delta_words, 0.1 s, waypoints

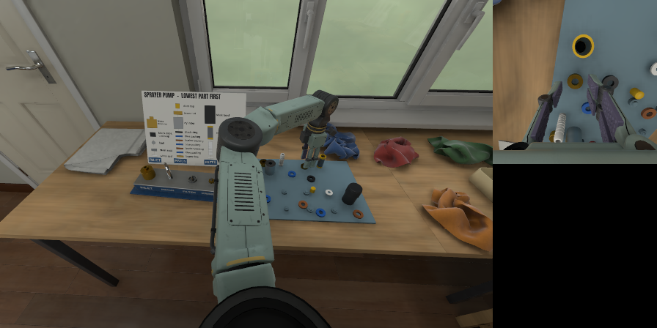R 248 537 587, 0 100 0, 19 0 -98, 44. Base. Camera 1319, 0 69 72, 100 0 0

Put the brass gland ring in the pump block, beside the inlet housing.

R down 22 B500500500
